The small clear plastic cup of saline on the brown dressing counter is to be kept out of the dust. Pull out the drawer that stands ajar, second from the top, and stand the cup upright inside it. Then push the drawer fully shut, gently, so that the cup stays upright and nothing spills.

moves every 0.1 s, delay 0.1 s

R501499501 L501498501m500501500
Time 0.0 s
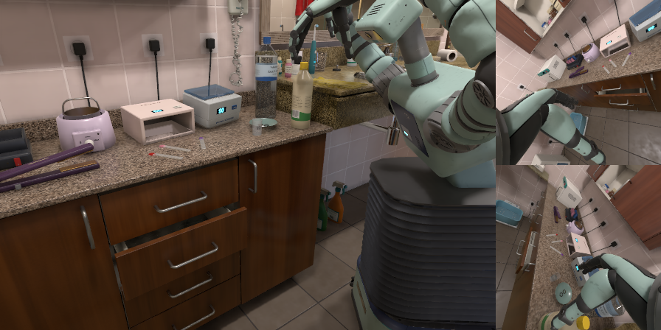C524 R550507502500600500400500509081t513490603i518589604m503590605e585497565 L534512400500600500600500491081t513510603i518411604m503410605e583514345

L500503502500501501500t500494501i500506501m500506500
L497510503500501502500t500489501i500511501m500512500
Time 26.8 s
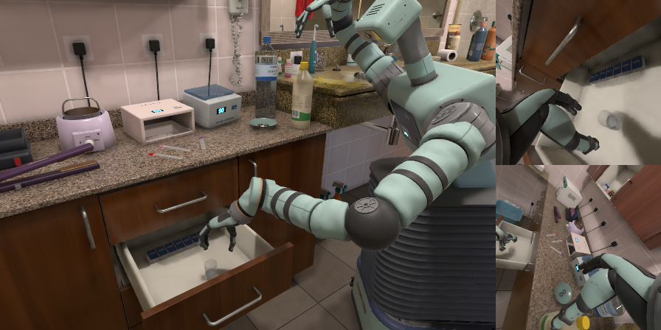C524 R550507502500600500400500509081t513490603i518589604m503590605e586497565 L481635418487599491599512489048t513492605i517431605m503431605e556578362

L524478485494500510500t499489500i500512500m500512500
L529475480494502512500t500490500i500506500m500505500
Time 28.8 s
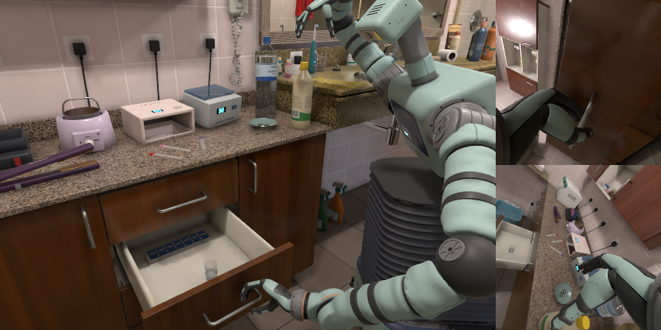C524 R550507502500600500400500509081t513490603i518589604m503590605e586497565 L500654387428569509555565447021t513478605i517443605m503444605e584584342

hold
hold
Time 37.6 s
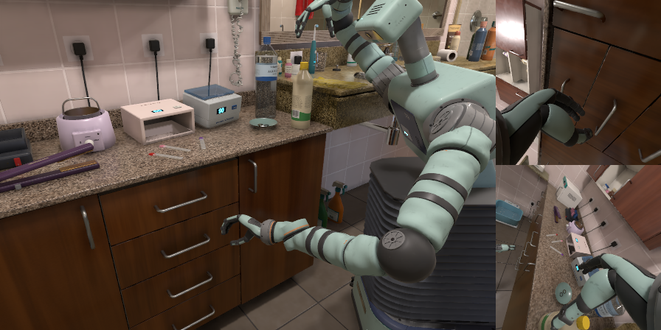C524 R550507502500600500400500509081t513490603i518589604m503590605e586497565 L487637430429569509556564447023t512479604i518443605m504443605e569591357

hold
hold
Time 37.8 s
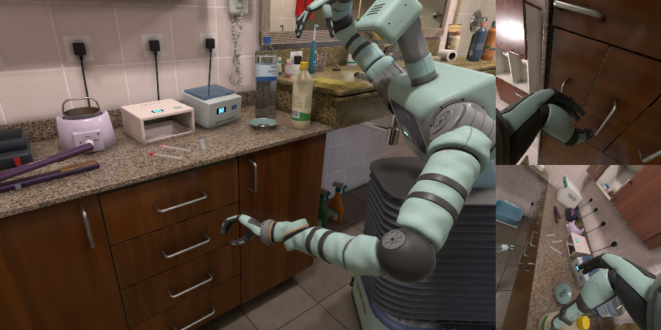C524 R550507502500600500400500509081t513490603i518589604m503590605e586497565 L487637430429569509556564447023t512479604i518443605m504443605e569591357

hold
hold
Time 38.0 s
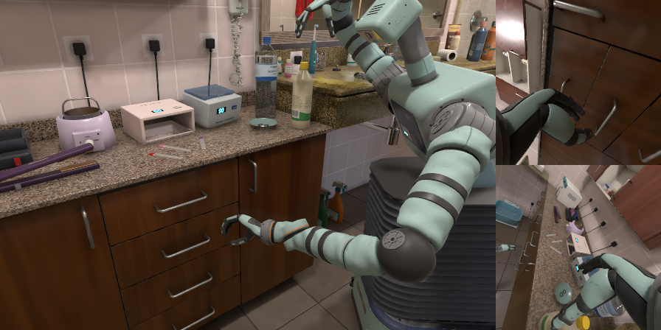C524 R550507502500600500400500509081t513490603i518589604m503590605e586497565 L487637430429569509555564447023t512479604i518443605m504443605e569591357

hold
hold
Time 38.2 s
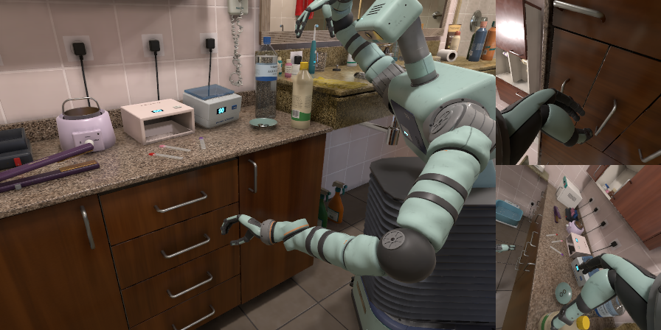C524 R550507502500600500400500509081t513490603i518589604m503590605e586497565 L487637430429569509556564447023t512479604i518443605m504443605e569591357

hold
hold
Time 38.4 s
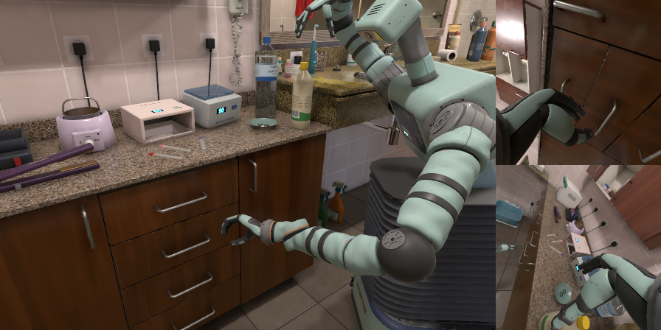C524 R550507502500600500400500509081t513490603i518589604m503590605e586497565 L487637430429569509556564447023t512479604i518443605m504443605e569591357

done
